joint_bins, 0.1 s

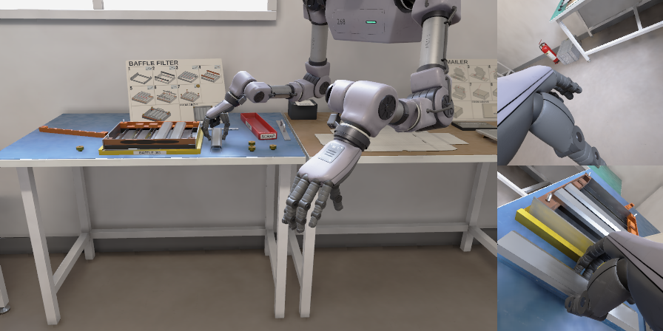R joints -19 13 115 -10 -64 39, 373 -373 803, 1 1 -100, 87 -49 1, 36, tips 15 22 124, 23 72 125, 5 72 125, -12 43 56, -28 40 51. L joints 22 22 84 23 -70 -2, 594 425 885, 0 0 -100, -100 0 0, 96, tips 15 12 123, 26 -105 124, 5 -106 125, -16 -106 122, -40 -102 103. Torso joints 480. Base. Camera 1065 931 1225, -51 -79 -34, -84 54 1

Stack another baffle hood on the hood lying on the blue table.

128 128 128 128 128 128 56 128 123 129 128 130 128 128 130 129 128 128 128 128 128 128 128 128 128 128 128 128 255 128 128 128 128 128 128 128 128 128 128 128 128 128 128 128 128 128 128 128
